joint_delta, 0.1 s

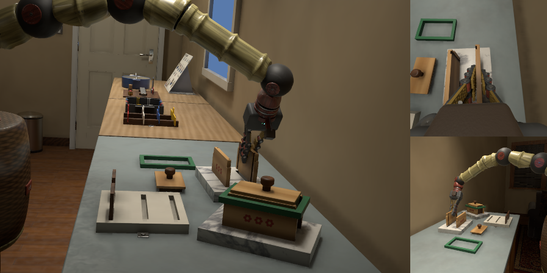R joints 11 65 1 52 33 76 -120, 814 -2 106, -6 55 -83, 99 11 0, 10. Torso joints 281. Camera 501 -1336 439, 13 97 -21, 99 -12 8

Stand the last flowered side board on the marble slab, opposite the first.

R500502501499500498499490
